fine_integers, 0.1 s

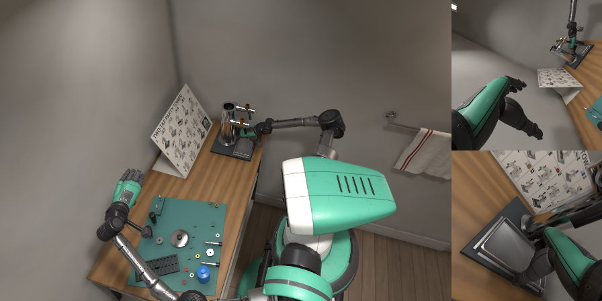R 385 -626 814, 4 -25 -97, 100 2 4, 62, tips 15 -5 125, 15 98 126, 6 45 63, -10 43 56, -22 42 51. L 642 30 1162, 42 -50 -76, 14 86 -49, 96, tips 15 12 123, 21 -106 124, 4 -106 125, -13 -107 122, -28 -104 102. Base. Camera 169 501 2084, 18 -62 -76, -95 -30 2
38516,-62552,81415,20605,20837,-2174,6183,1471,-518,12461,1523,9845,12591,630,4484,6267,-976,4278,5559,-2200,4189,5062,64246,3042,116212,279,25880,-7300,9600,1503,1199,12308,2110,-10567,12423,399,-10621,12529,-1255,-10690,12154,-2815,-10438,10222,0,0,0

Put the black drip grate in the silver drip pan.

38079,-62417,82326,20602,20837,-2173,6280,1519,-645,12460,1529,9919,12584,630,4385,6515,-976,4179,5755,-2200,4090,5211,64239,3055,116215,279,25882,-7298,9600,1503,1199,12308,2111,-10566,12423,399,-10620,12530,-1255,-10691,12154,-2815,-10437,10222,-3,-1,1
